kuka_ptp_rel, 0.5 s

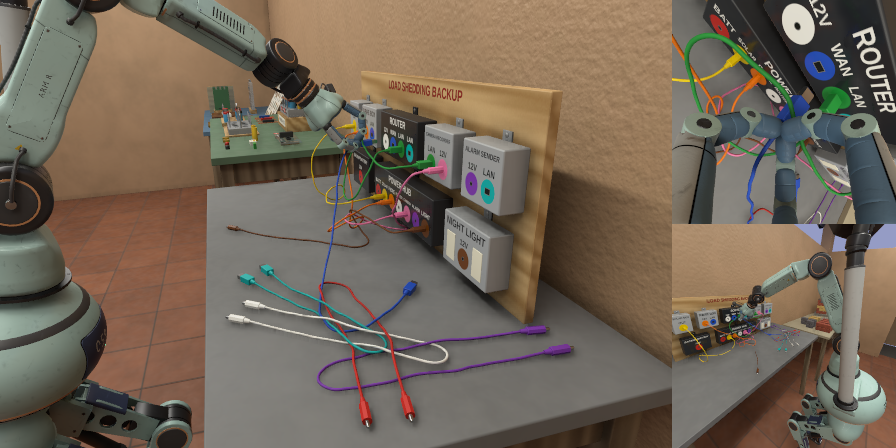R joints -17 13 98 136 -22 -65, 617 126 221, 70 -3 -72, 31 -89 33, 1, tips 0 -10 133, 6 2 131, -7 6 134. Torso joints 171. Base. Camera 319 -869 424, 22 91 -35, 97 -25 -4

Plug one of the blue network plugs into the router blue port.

PTP_REL {A1 0.19, A2 4.05, A3 -5.05, A4 1.16, A5 -0.96, A6 -0.69}
GRIP(0.0)
SET_thumb({thumb_x 0.0, thumb_y -0.8, thumb_z 1.1})
SET_index({index_x 1.4, index_y 1.0, index_z 1.5})
SET_middle({middle_x -1.4, middle_y 1.1, middle_z 2.2})
